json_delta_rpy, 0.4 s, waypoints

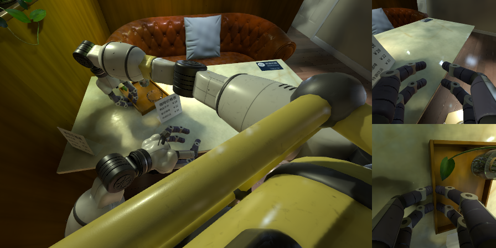R 893 -74 29, 3 -24 -97, 13 -96 25, 3, tips 29 -14 234, 29 14 234, -29 16 235, -29 -12 233. L 401 -217 97, 15 -85 -50, -98 -18 0, 45, tips 29 36 235, 29 -36 234, -29 -36 234, -29 36 234. Camera 133 -38 688, 50 -31 -81, -52 -85 0

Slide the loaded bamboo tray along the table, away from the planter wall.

{"right": {"position": {"x": 0.0, "y": -0.1, "z": 1.1}, "rotation": {"roll": -0.5, "pitch": -0.3, "yaw": -0.6}, "grip": 0.03, "thumb": {"thumb_x": 0.1, "thumb_y": -2.3, "thumb_z": 0.2}, "index": {"index_x": 0.0, "index_y": 2.3, "index_z": 0.2}, "middle": {"middle_x": 0.0, "middle_y": 2.3, "middle_z": 0.2}, "ring": {"ring_x": 0.0, "ring_y": -2.3, "ring_z": 0.2}}, "left": {"position": {"x": -0.1, "y": 0.1, "z": 0.0}, "thumb": {"thumb_x": 0.0, "thumb_y": 0.7, "thumb_z": 0.1}, "index": {"index_x": 0.0, "index_y": -0.6, "index_z": 0.3}, "middle": {"middle_x": 0.0, "middle_y": -0.5, "middle_z": 0.3}, "ring": {"ring_x": 0.0, "ring_y": 0.7, "ring_z": 0.3}}}
